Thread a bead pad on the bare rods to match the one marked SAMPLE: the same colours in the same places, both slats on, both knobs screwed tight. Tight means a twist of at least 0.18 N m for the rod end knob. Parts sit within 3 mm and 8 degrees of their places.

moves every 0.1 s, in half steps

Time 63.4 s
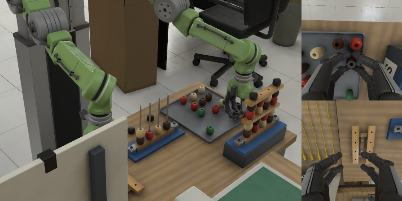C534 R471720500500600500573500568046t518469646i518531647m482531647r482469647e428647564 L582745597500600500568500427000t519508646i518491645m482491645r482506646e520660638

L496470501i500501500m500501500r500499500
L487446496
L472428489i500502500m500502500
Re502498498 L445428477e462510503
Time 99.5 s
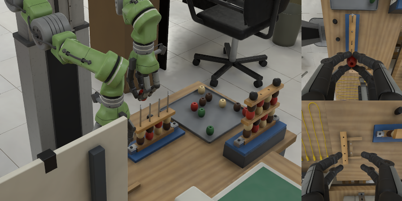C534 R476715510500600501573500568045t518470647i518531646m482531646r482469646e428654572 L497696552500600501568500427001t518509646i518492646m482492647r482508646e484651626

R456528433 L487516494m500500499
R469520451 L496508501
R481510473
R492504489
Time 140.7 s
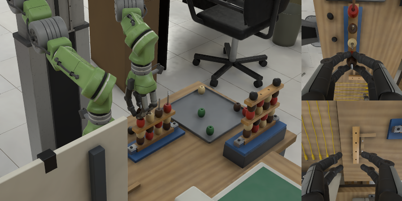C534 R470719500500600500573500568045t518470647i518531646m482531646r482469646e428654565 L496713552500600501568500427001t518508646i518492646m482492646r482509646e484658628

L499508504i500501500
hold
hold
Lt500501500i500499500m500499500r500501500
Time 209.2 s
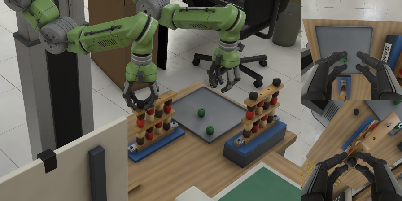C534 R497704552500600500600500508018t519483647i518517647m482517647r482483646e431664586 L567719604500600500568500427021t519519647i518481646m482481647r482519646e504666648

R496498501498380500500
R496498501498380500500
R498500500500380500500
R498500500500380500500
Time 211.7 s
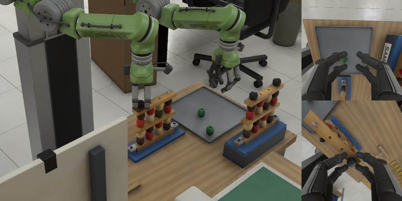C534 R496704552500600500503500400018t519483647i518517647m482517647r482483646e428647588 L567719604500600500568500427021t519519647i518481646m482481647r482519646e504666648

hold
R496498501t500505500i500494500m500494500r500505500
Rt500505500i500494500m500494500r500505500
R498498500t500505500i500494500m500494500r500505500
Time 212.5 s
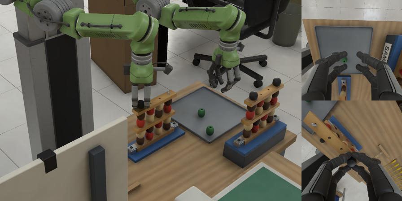C534 R496704552500600500501500400000t519493647i518507648m482506648r482492647e428647588 L567719604500600500568500427021t519519647i518481646m482481647r482519646e504666648

R498500500500558498500t500518489i500472483m500472483r500527484
R498498502502586500500t500522487i500468479m500468479r500531480
R498498502500606500500t500523486i500467478m500467478r500532479
R498496500500618500500t500524486i500465476m500465476r500533478
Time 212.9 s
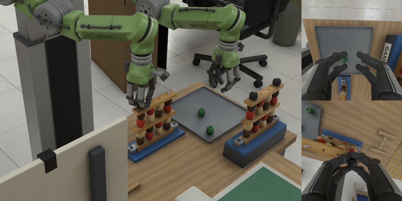C534 R496704552500600500446500416000t519495646i518504646m482504646r482495645e428650588 L567719604500600500568500427021t519519647i518481646m482481647r482519646e504666648

R498496500500620500500t500524485
R498498500500620500500
R498496500500622500500
R498496500500620500500
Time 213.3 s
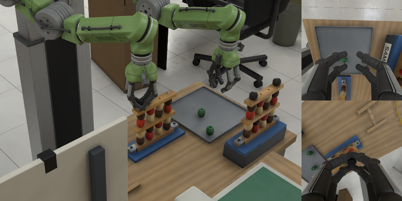C534 R496704552500600500400500490000t519495646i518504646m482504646r482495645e429654587 L567719604500600500568500427021t519519647i518481646m482481647r482519646e504666648

R500498500500620500500t499524485 L498498500
R498498500500620500500
R498496500500620500500
R498498500500620500500
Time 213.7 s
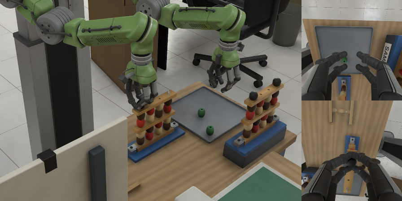C534 R496704552500600500430500571000t519495646i518504646m482504646r482495645e429657587 L567719604500600500568500427021t519519647i518481646m482481647r482519646e504666648

R498498500500620500500
R498496500500620500500
R498498500500620500500
R498498500500622500500
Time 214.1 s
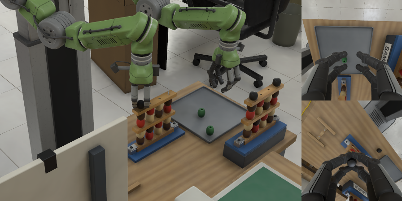C534 R496704552500600500511500599000t519495646i518504646m482504646r482495645e430661587 L567719604500600500568500427021t519519647i518481646m482481647r482519646e504666648

R498496500500622500500
R498498500500620500500
R498498500500620500500
R498496500500620500500
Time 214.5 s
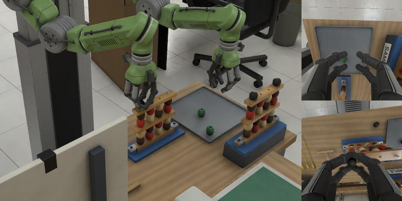C534 R496704552500600500585500553000t519495646i518504646m482504646r482495645e431664586 L567719604500600500568500427021t519519647i518481646m482481647r482519646e504666648

R498496500500620498500
R498498500500620498500
R496498501502620500500e502500498
R496496501502620500500
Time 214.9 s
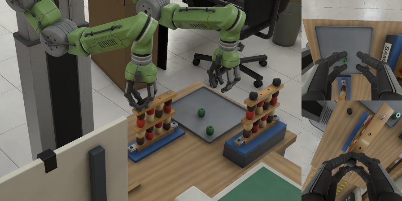C534 R496704552500600500594500467000t519495646i518504646m482504646r482495645e432666586 L567719604500600500568500427021t519519647i518481646m482481647r482519646e504666648

R498496500500620500500e502498498
R498498500500620500500
R496498501500620500500
R498496500500594498500
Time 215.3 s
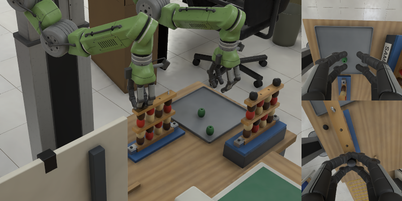C534 R496704552500600500534500406000t519495646i518504646m482504646r482495645e432667586 L567719604500600500568500427021t519519647i518481646m482481647r482519646e504666648

R498496500500546500500
R498496502500512500500
Rt500522487i500468479m500468479r500530481
Rt500518491i500474485m500474485r500524486
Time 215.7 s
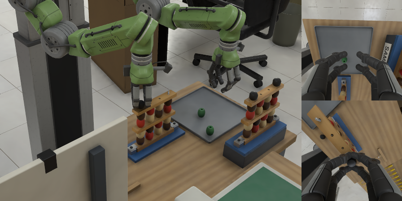C534 R496704552500600500514500401000t519495646i518504646m482504646r482495646e432668586 L567719604500600500568500427021t519519647i518481646m482481647r482519646e504666648

Rt500515492i500477487m500477487r500521488
Rt500505497i500491494m500490494r500509495
R498498500500496500500t500493500i500507499m500506499r500494500
R498498500500492500500t500489500i500512500m500512500r500489501
R498498502500490500500
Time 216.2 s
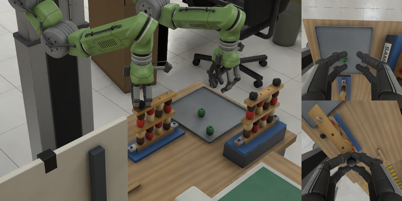C534 R496704552500600500517500401005t519488646i518509645m482509646r482490646e432668585 L567719604500600500568500427021t519519647i518481646m482481647r482519646e504666648

R496500503500490500500i500508501m500509501r500492501
R496500501500466500500m500503500r500497500
R498498500500422500500m500501500
R498498500500392500500
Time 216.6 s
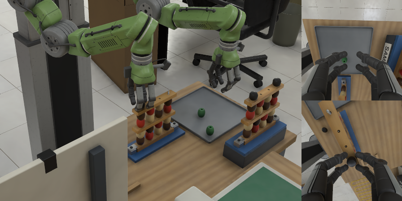C534 R497704552500600500546500411018t519483646i518517646m482517646r482483646e432667586 L567719604500600500568500427021t519519647i518481646m482481647r482519646e504666648

R496500501500382500500
R498498500500380500500
R498498500500380500500
R498498500500380500500
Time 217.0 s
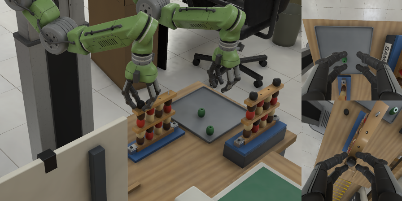C534 R496704552500600500598500479018t519483646i518517646m482517646r482483646e431665586 L567719604500600500568500427021t519519647i518481646m482481647r482519646e504666648

R498498500500380498500
R496500501500380498500
R496498501498380500500e496478503
R498498502498380500500
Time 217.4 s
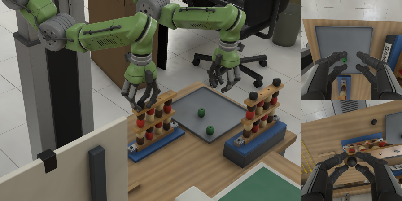C534 R496704552500600500578500563018t519483646i518517646m482517646r482483646e430661587 L567719604500600500568500427021t519519647i518481646m482481647r482519646e504666648

R498498502500380500500
R498500500500380500500
R498500500500380500500
R498498500500380500500
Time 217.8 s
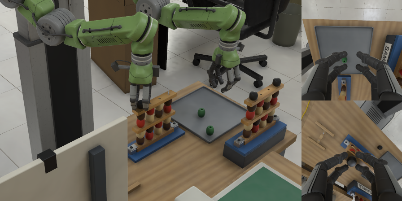C534 R496704552500600500500500600018t519483646i518517646m482517646r482483646e429658587 L567719604500600500568500427021t519519647i518481646m482481647r482519646e504666648

R498498500498380500500
R496498501498380500500
R496498501500380500500
R498498500500380500500
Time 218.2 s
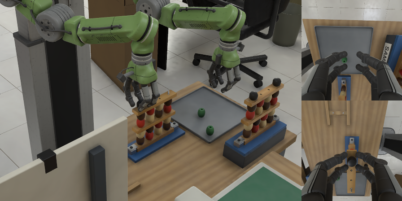C534 R496704552500600500422500562018t519483646i518517646m482517646r482483646e429654587 L567719604500600500568500427021t519519647i518481646m482481647r482519646e504666648

R498498500500380498500
R498500502500380500500
R498500500500382500500
R496498501500380500500
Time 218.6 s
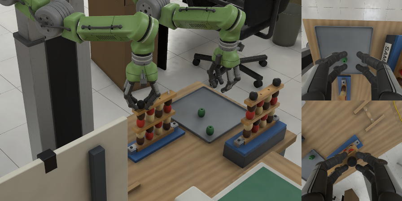C534 R497704552500600500402500479018t519483646i518517646m482517646r482483646e429651587 L567719604500600500568500427021t519519647i518481646m482481647r482519646e504666648

R496498501500380500500e496476501
R498498500500406498500
R498498502500454498500
R498498500500488500500
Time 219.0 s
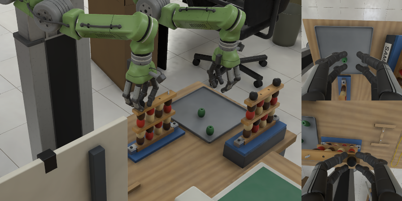C534 R496704552500600500435500424018t519483646i518517646m482517646r482483646e428647588 L567719604500600500568500427021t519519647i518481646m482481647r482519646e504666648

hold
hold
Rt500504500i500496500m500496500r500504500
hold
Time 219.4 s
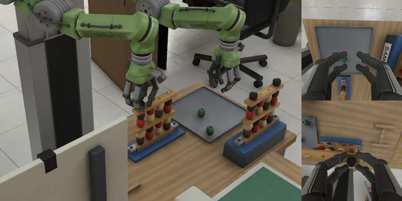C534 R496704552500600500436500423017t519484646i518517646m482516646r482484646e428647588 L567719604500600500568500427021t519519647i518481646m482481647r482519646e504666648

Rt500504500i500496500m500496500r500504500
Rt500504500i500495500m500495500r500505500
Rt500504500
R498500500500502500500t500504500i500495500m500495500r500505500
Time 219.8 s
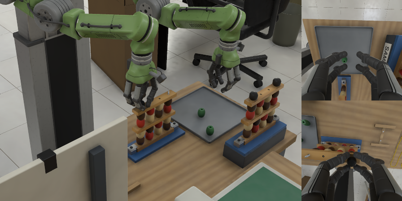C534 R496704552500600500436500424005t519490646i518511646m482511646r482489646e428647588 L567719604500600500568500427021t519519647i518481646m482481647r482519646e504666648

R498500500500504500500t500504500i500495500m500495500r500505500
R498500500500506500500t500504500i500495500m500495500r500505500
R498498500500510498500t500502500i500498500m500499500r500502500
R498498500500516498500t500506497i500490495m500489495r500511495
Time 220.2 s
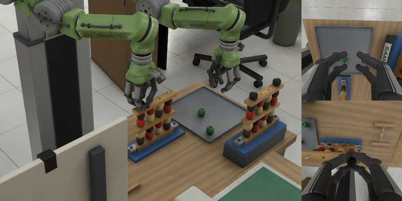C534 R496704552500600500432500427000t519493647i518507647m482508647r482492647e428647588 L567719604500600500568500427021t519519647i518481646m482481647r482519646e504666648

R498500500500542500500t500511494i500482490m500481490r500518490
R498500500500582500500t500516492i500477487m500476487r500524487
R498498500500610500500t500517491i500475486m500474485r500525485
R498498500500618500500t500519489i500472483m500471482r500528483
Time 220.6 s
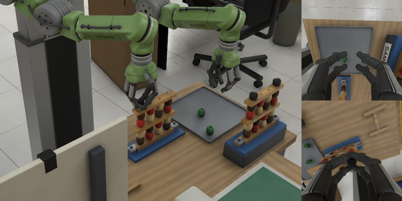C534 R496704552500600500404500472000t519495646i518505645m482506646r482495646e428650588 L567719604500600500568500427021t519519647i518481646m482481647r482519646e504666648

R498498500500620500500t499521487i500470480m500469479r500530480
R498498500500620500500t499523486i500467478m500466477r500533478
R498498500500622500500
R498496500500620500500t500523486
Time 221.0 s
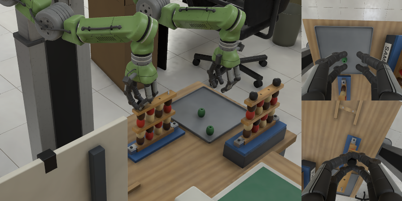C534 R496704552500600500418500557000t518495645i518505645m482506646r482496645e429654587 L567719604500600500568500427021t519519647i518481646m482481647r482519646e504666648

R498498500500620500500
R498498500500620500500
R498498500500620500500
R498498500500620500500
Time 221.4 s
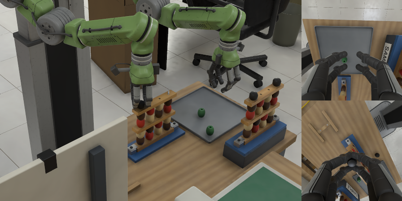C534 R496704552500600500493500600000t519495645i518505645m482506646r482496645e429658587 L567719604500600500568500427021t519519647i518481646m482481647r482519646e504666648

R498498500500620500500
R498498500500620498500
R498496500500620498500
R498498500502620500500
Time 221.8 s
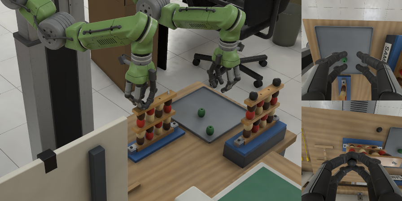C534 R496704552500600499573500568000t519495645i518505645m482505646r482496646e430662587 L567719604500600500568500427021t519519647i518481646m482481647r482519646e504666648

R498498500502620500500
R498496500500620500500
R498496500500622500500
R498498500500620500500
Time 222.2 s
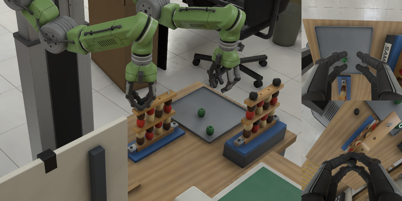C534 R496704552500600500599500485000t519495645i518504645m482505646r482496646e431665586 L567719604500600500568500427021t519519647i518481646m482481647r482519646e504666648

R498498500500620498500
R498498500500620498500
R498498500500620500500t500516491i500477486m500473484r500525485
R496498503502620500500t499515491i500479487m500476486r500521487
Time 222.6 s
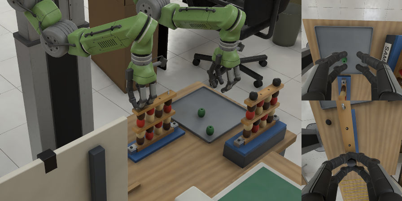C534 R496704551500600500551500414000t519495646i518502645m482505646r482498645e432667586 L567719604500600500568500427021t519519647i518481646m482481647r482519646e504666648

R496498503502594500500t499516491
R497498505500546500500t499519489i500475484m500471482r500524484
R499498504500514500500t500522487i500474482m500466478r500525483
R498498502500502500500t500524485i500471480m500463475r500528480
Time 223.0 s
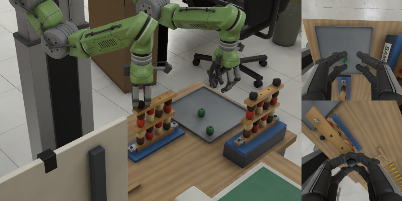C534 R496704552500600500510500400000t519494646i518502644m482508647r482500644e432668585 L567719604500600500568500427021t519519647i518481646m482481647r482519646e504666648

hold
Rt500520487i500475483m500467478r500524483
Rt499506495i500493494m500484490r500507494
R498500502500498500500t499490500i500514502m500506498r500486502
R498498502500496500500t499484501i500522503m500514499r500478503
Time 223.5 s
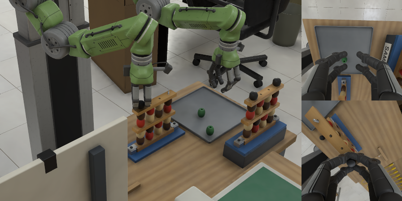C534 R496704551500600500511500401000t518492645i518501642m482509646r482498642e432668585 L567719604500600500568500427021t519519647i518481646m482481647r482519646e504666648

R496496503500480500500t500484502i500524504r500478504
R496498503500454500500t500492501m500510501r500480503
R496500501500434500500i500505501r500493501
R496500499500426500500r500499500
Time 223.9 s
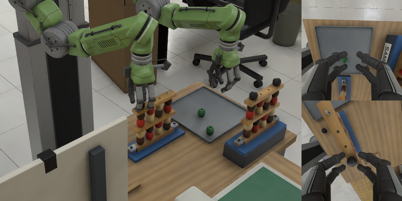C534 R496704552500600500540500408031t518477647i518524646m482522646r482475647e432668586 L567719604500600500568500427021t519519647i518481646m482481647r482519646e504666648

R495500497500422500500r500502500e496486501
R495498495500422500500i500499500
R495498493500422500500
R496498489500422498500
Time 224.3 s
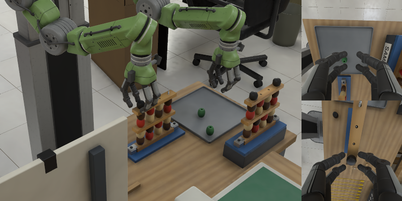C534 R496704551500600500584500445030t518477647i518523647m482523646r482476647e431665586 L567719604500600500568500427021t519519647i518481646m482481647r482519646e504666648

R498498486500422500500
R502498487500424500500
R506498489500422500500
R509498492500422500500
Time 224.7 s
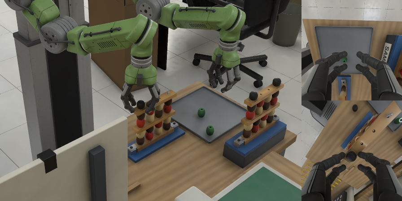C534 R496704548500600500600500500030t518477647i518523647m482523646r482477647e432663584 L567719604500600500568500427021t519519647i518481646m482481647r482519646e504666648

R508498497500440500500
R502500502500470498500
hold
R496498501
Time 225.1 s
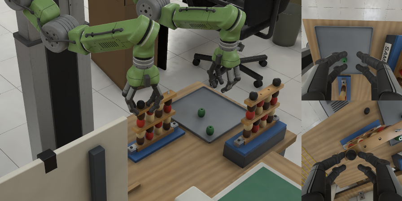C534 R498704547500600500596500528030t518477647i518523647m482523646r482477647e433662584 L567719604500600500568500427021t519519647i518481646m482481647r482519646e504666648

hold
Rt500505500i500495500m500496500r500505500
L498498500
R498498500498500502500t500505500i500495500m500496500r500505500
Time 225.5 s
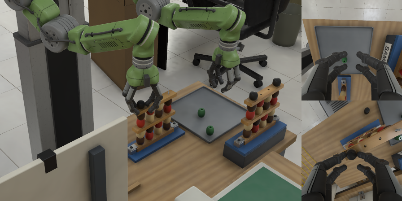C534 R498704547501600500596499527024t518480647i518520647m482520646r482480647e433662584 L567719604500600500568500427021t519519647i518481646m482481647r482519646e504666648

Rt500501500i500499500m500496500r500505500
R498498502500500500500m500496500r500505500
Rt500500499m500496500r500505500
Rm500496500r500505500
